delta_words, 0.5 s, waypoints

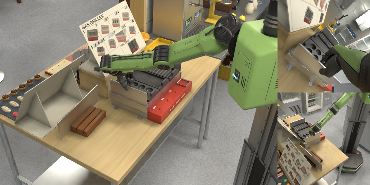R -54 1017 1411, 25 97 -8, 51 -6 86, 14, tips 15 32 124, 24 61 125, 6 62 125, -10 40 65. Base. Camera 2008, 0 60 80, 100 0 0

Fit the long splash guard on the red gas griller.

R left 34 up 74 away 4 tipnear 2 ccw 15 tipright 1 open 1t500500500i500500500m500500500r500500500 B500500500
